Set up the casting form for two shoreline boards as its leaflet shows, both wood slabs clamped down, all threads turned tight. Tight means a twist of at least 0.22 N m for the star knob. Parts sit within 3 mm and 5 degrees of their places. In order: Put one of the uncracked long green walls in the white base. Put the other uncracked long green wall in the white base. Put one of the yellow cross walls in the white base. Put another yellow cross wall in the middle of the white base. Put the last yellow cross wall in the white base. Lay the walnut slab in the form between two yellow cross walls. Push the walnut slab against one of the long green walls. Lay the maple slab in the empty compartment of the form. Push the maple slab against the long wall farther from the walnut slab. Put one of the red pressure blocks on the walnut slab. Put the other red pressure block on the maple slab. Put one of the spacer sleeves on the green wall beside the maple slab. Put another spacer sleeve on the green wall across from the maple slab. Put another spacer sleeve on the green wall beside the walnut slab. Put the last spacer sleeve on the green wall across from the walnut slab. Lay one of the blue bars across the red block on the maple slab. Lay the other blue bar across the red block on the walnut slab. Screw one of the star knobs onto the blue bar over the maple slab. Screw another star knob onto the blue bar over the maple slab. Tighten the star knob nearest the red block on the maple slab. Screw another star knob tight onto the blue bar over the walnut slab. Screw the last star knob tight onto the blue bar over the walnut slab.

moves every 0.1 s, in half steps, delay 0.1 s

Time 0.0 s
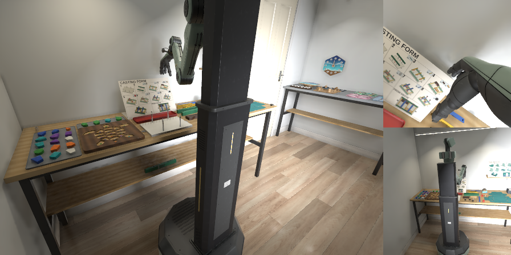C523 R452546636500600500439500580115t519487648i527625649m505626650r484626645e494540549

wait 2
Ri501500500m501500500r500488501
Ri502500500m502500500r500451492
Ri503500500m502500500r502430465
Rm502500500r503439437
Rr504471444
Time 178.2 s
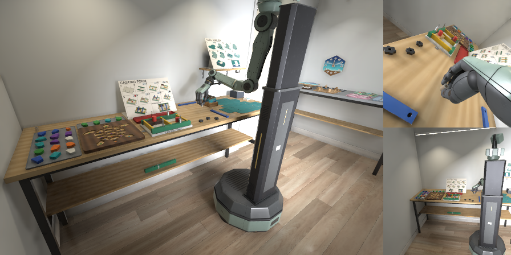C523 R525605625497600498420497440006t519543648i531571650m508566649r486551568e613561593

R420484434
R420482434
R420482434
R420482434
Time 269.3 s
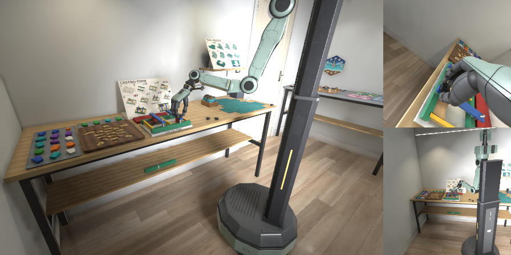C523 R487598534498600499415498447027t520532649i531579650m508578650r486548580e594549531

R502500498500558500500t503531490i498486496m499489495r500500496
R500500498500558500500t506532488i498485495m499486494
R498498500500556502500i498485496m499485494r500500497
R498498500500554502500t510531489r500500497
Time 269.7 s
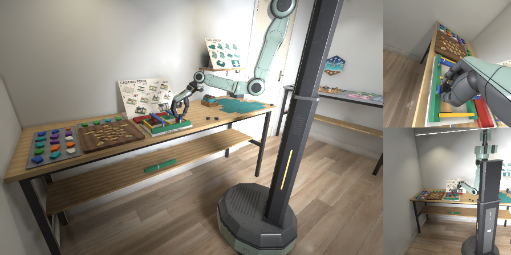C523 R488598533498600499401498483023t514536648i531577649m507578649r486548576e601550528

R498498498500554500500i497484495r500500497
R498498498502554500500t512530489r500501497
R498498498502554500500t513531489i496484495r500501497
R497498496500554500500
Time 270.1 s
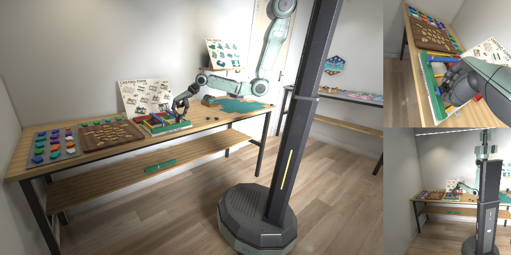C523 R488598534498600501404498529021t513536647i532577650m507576649r486549572e604551525

R497498496500556500500t515531489m500488495r500501497
R498498498500560500500
R498498498500562500500t518531489r500501498
R497498496502562498500r500501498
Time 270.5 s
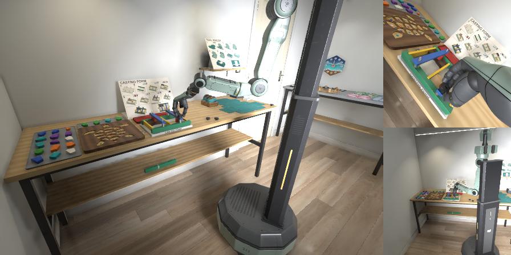C523 R488598534498600501426497567020t512537647i531578650m507573648r486550569e600550524

R495498495502542498500t519531489i497482494m500492497r500502498
hold
hold
Rt515527491i497484494m500494497
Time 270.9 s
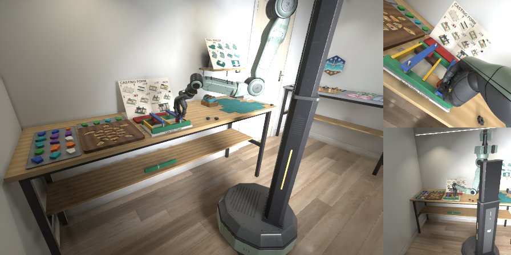C523 R488598534499600503439497579019t513537647i532578650m507573648r486552567e596549522

R493498495t507511497i498493498m500497499
Rt499500500i499500500m499500500
R493496495498502500500t500499500i500501500m500501500
hold
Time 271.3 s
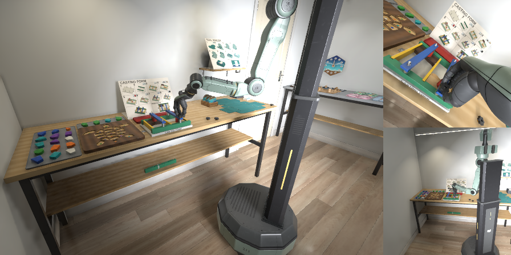C523 R488598534499600502439497579022t511535648i531579650m507574648r486552567e595549522

Rt502500500i500501500m501501500
Rt502499500i500503500m500501500
Rt504495500i500506500m500506500r500499503
Rt507491500i500508500m500512500r500498506
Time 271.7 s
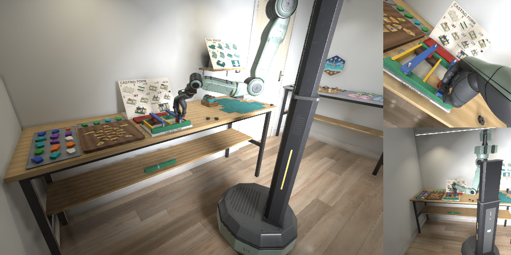C523 R487597534498600502440497580027t511532648i531581650m507577649r486552567e595549522

R502498500500498498500t509489500i500507500m501514500
R509486506500492500500t505494501i499504500m501507501r500499506
R517474513500486500500t502498501r500499506
R529478523500478498500t500501501r500499506
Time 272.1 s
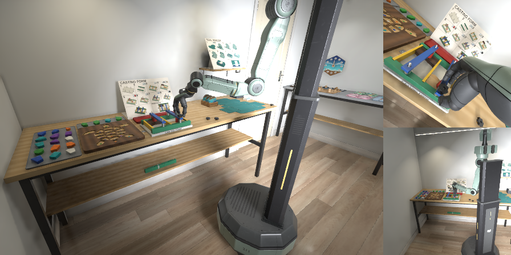C523 R489594535498600502435498576047t520523649i531588650m508589649r486550575e598550523

R537490534500470500500r500499504
R540500537500466500500t500501500r500499502
R542506537500464500500
R541512535500466500500
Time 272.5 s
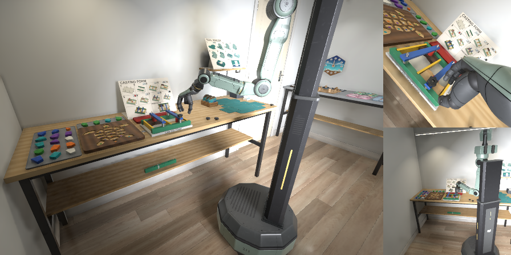C523 R496593541499600501420498560046t520524649i530588650m508589650r486549579e607551525

R541514535500466500500
R541514535500466500500
R539514535500466500500
R539514535500466500500
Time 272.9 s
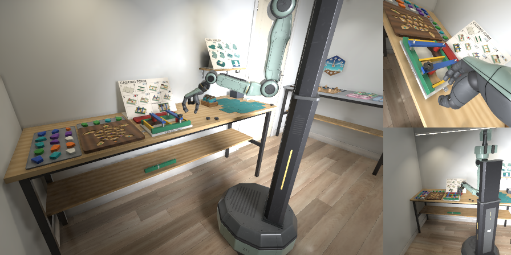C523 R506596549498600501407498537045t520524649i530588650m508588650r486548579e619551525

R542514537500466500500
R542514537500464500500
R541516535502464500500
R539514535502466500500
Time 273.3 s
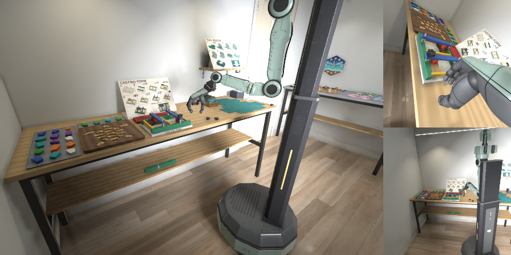C523 R515599557498600500401498510045t520524649i530588650m508588650r486548579e623551522

R539514535500466500500
R539514535500464500500
R540516537500464498500
R540516537502466498500
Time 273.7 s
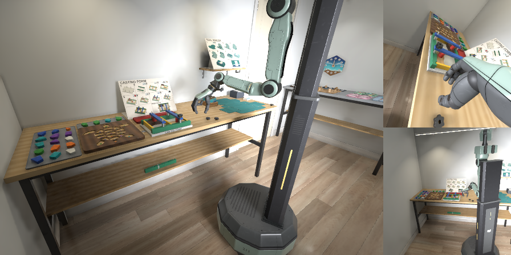C523 R525603566497600499402497479045t520524649i530588650m508588650r486548579e620551522

R539516535502466500500
R541518535500464498500
R539520535500466498500
R532522528500472498500
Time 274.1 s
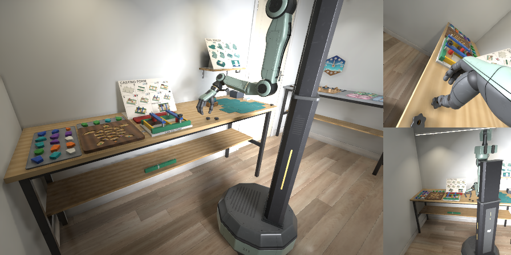C523 R533606573497600499410497457045t520524649i530588650m508588650r486548579e616552525

R522522520502480498500
R512514510502490498500
R505506505500496498500
hold
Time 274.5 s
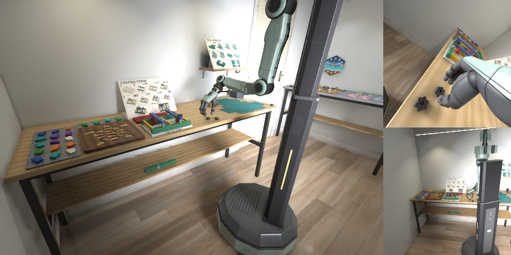C523 R537610577498600498416497446045t520524649i530588650m508588650r486548579e613551530

hold
hold
R502518500502498500500t500504500i500496500m500497500
R502534500t500505500i500495500m500495500
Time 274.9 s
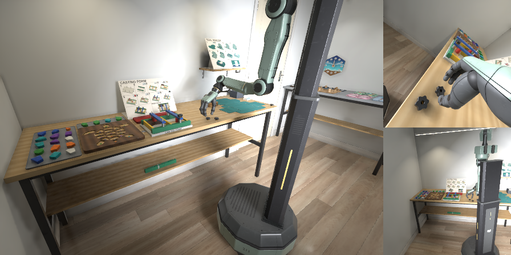C523 R537612577498600499416498445044t520524649i530588650m508588650r486548579e613551530

R502534500500498500500t500505500i500495500
R500526500t500505500i500495500m500495500
R500518500t500504500i500495500m500495500
R500510500t500505500i500495500m500495500
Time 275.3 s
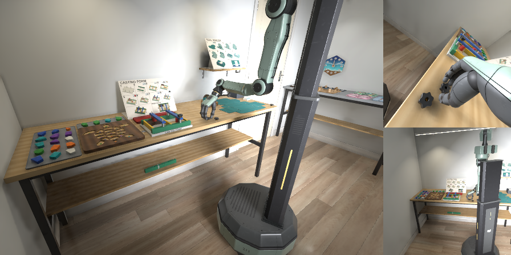C523 R538618577498600499417498444033t520530649i530582650m508582650r486548579e612551531

R500504500t500505500i500495500m500495500
Rt499500500i500498500m500500501
Rt500511497i499495498m500496498r500500499
Rt502522493i499490497m499491496r500500496
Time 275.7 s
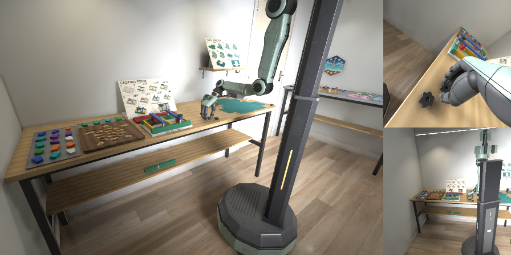C523 R538619577498600499417498444028t519532649i531578650m508579650r486548579e612551531

Rt503527491i499488496m499488495
R498496500t502520494i499491497m499491496r500500496
R485484499500502500500t502520494i498489497m500489496r500500497
R469468496500506500500r500500497
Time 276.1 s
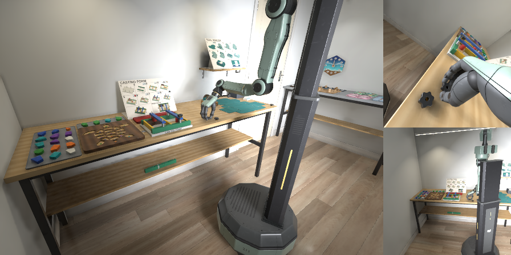C523 R537618577498600499417498445024t520535648i531577649m507579649r486548575e612551531

R442460493500512500500r500501497
R415456492500514500500
R402458491500516500500t502521494r500501497
R398460489500518502500t502524492i498488496m500487495r500501497
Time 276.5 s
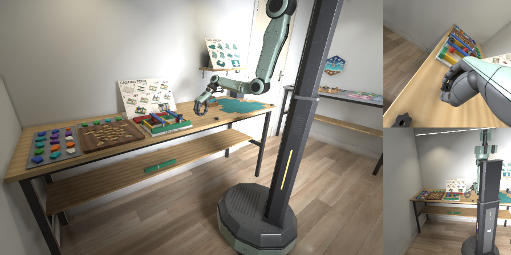C523 R522609575499600499412499452024t520535648i531577650m508579649r486549572e609551533

R398462487498518502500t502527491i498486496m500486495r500501497
R400462489498518502500t503528490m499485494r500501498
R400462489500518502500r500501498
R398460489500518502500r500501499
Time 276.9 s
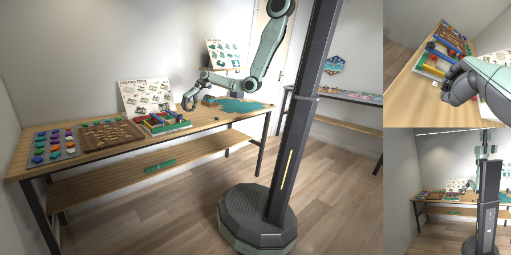C523 R500601573499600499406498465024t520535648i531577650m508579649r486551568e598549538

R398462489500518502500
R400462491500518502500
R400468491500518502500
R404476490500518502500
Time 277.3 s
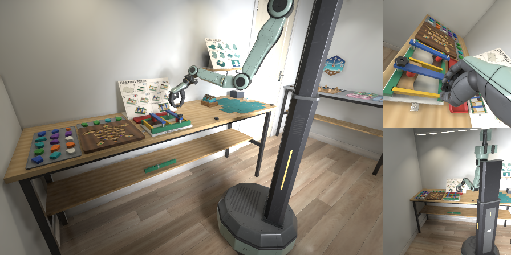C523 R477592570498600500402498478023t520535648i531577650m507579649r486551567e584545542

R429496493500514502500
R458514496500508502500
R484516499
R496508501
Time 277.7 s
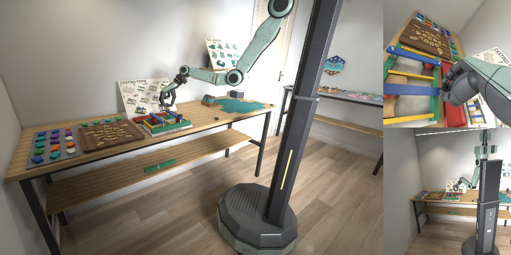C523 R463593569498600499401498487023t520535648i531577650m507579649r486551567e572540544

Rt502524492i498487496m500486495
R500500500t501519495i498490497m501489496
hold
hold
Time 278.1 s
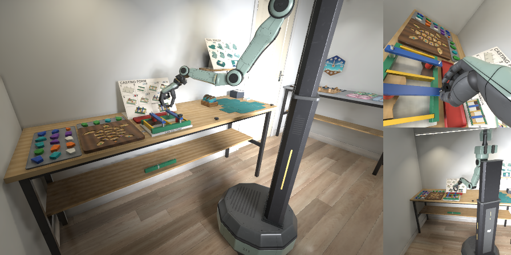C523 R463593569498600500401498487024t520534648i531577650m508579649r486551567e572540544

R500500500500502500500t501520494
hold
hold
R502502500
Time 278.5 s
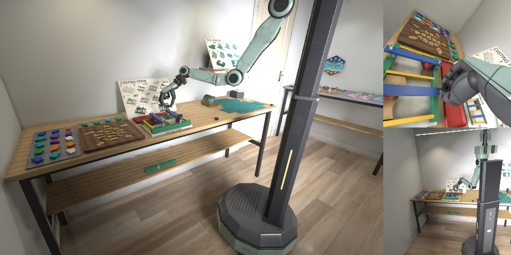C523 R463593569498600500401498487024t520534648i531577650m508579649r486551567e573540544

R504504497
R502508498
R500510498
R500510500
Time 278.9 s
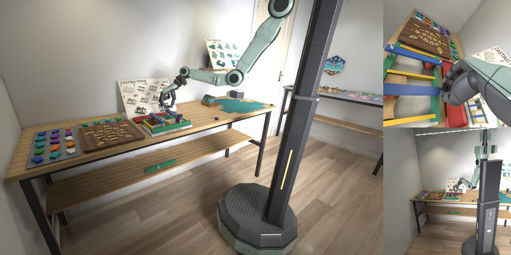C523 R463595568498600500401498487024t520534648i531577650m508579649r486551567e573540544

R500508500
R500506500
hold
hold
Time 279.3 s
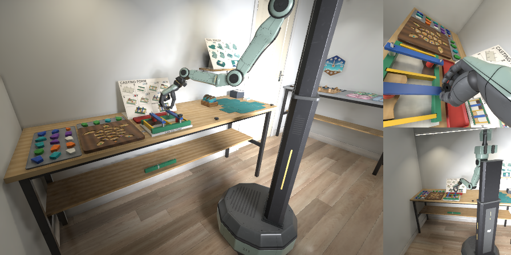C523 R463596568498600500401498487024t520534648i531577650m508579649r486551567e573540544

R502504500
R500508500500504500500
R500506500500522500500
R500502500500542500500t502520494
R502500500502552500500t502523493i498489496m499487495
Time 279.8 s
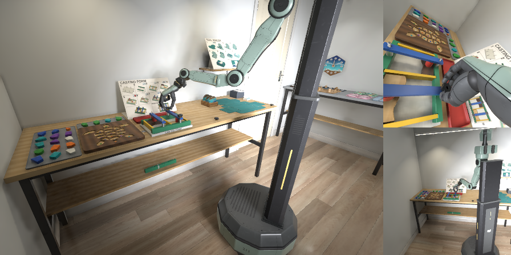C523 R463597568498600500400498499024t520535648i531577650m508579650r486551567e575541541

R500500498502554500500t503526491i498487496m499485494
R500502500500554500500t503528490i497486495
R500500500500554500500
R500500500502554500500
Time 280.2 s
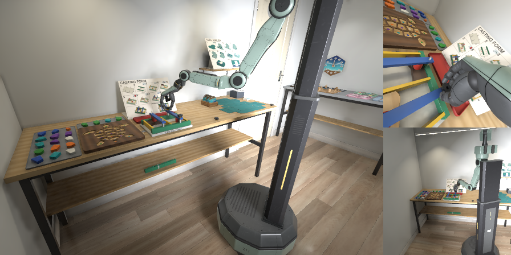C523 R463597568498600500406498535023t520535648i531576649m508579649r486551567e576543537

R500500500502554500500
R500500500500556500500
R500500500500556500500
R500500500500558500500
